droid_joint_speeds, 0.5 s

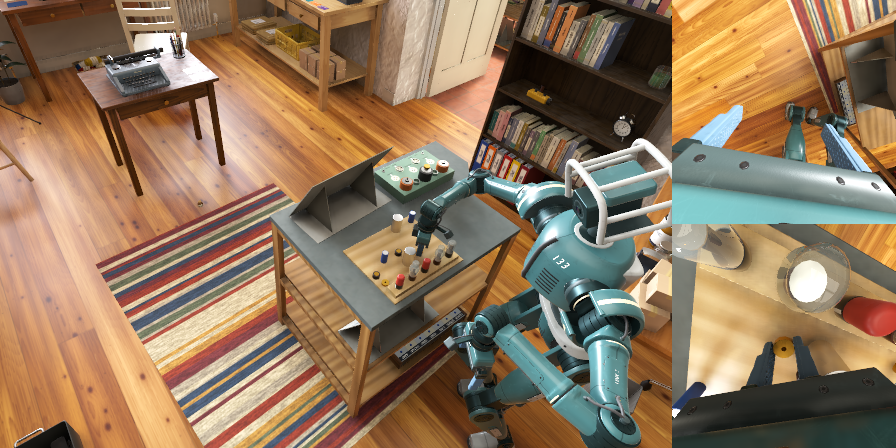R joints 41 59 -50 114 -113 95 62, 397 -286 41, 0 0 -100, 28 96 0, 27. L joints 111 67 -101 123 -78 93 -124, 367 271 208, 0 0 -100, 0 -100 0, 110. Torso joints 356. Base. Camera 770 847 1282, -3 -71 -70, -100 -1 5

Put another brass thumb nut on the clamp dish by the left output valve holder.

[-0.08, 0.62, 0.19, 0.09, 0.39, -0.18, -0.94, 0.81, 0.00, 0.00, 0.00, 0.00, 0.00, 0.00, 0.00, 0.00, 0.000, 0.000, 0.000, 0.000]
